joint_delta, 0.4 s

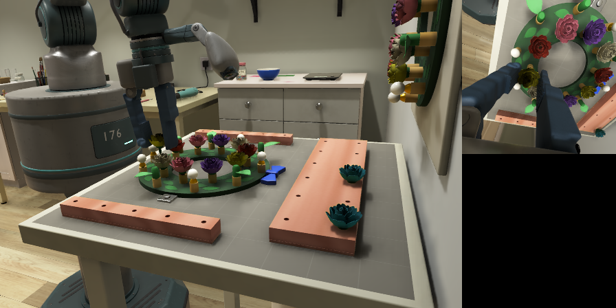R joints 21 35 112 6 29 48, 520 -175 859, 8 2 -100, 96 28 9, 33. Torso joints 165. Camera 942 -617 1024, -52 80 -31, 84 53 -5

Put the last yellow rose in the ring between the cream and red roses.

R499509500502491499496
